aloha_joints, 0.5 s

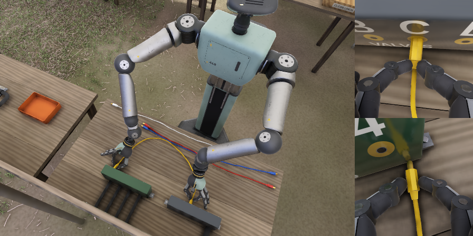R joints 74 37 -126 77 -10 -38 -140, 693 -303 857, 70 -12 -70, -16 -99 2, 13, tips 0 -18 145, 23 99 132, 0 13 147, -23 102 129. L joints 83 17 -126 83 -48 -40 -110, 648 155 896, 58 19 -79, 11 -98 -15, 1, tips 0 11 143, 23 -79 144, 0 -8 146, -23 -79 145. Torso joints 880. Base. Camera 941 143 2148, -46 -20 -86, -49 87 6
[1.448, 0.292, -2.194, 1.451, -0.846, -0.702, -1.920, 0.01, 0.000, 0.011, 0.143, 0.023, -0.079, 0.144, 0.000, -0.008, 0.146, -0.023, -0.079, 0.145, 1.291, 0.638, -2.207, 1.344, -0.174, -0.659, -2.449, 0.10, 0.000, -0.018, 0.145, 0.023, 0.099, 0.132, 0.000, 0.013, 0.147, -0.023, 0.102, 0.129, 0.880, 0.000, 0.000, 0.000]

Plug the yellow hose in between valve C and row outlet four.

[1.450, 0.295, -2.193, 1.461, -0.852, -0.706, -1.914, 0.00, 0.000, -0.028, 0.113, 0.023, -0.079, 0.144, 0.000, 0.046, 0.091, -0.023, -0.079, 0.145, 1.325, 0.661, -2.237, 1.401, -0.181, -0.677, -2.491, 0.00, 0.000, 0.011, 0.129, 0.023, 0.094, 0.136, 0.000, -0.028, 0.119, -0.023, 0.096, 0.135, 0.880, 0.000, 0.000, 0.000]
